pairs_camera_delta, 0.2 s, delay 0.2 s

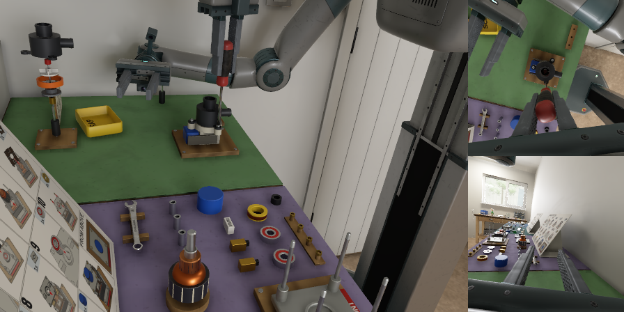R -217 -139 897, 5 49 -87, -99 -6 -9, 50. L -23 -196 915, -10 87 48, 75 -25 61, 29. Base. Camera 484, 10 -87 -48

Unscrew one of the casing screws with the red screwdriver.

R: position x=-1 y=+0 z=+0 | L: position x=+2 y=+6 z=+5 rotation rx=+6.3 ry=-56.1 rz=-31.0 grip=-27 | base forward=+0 left=+0 turn_left=+0.0
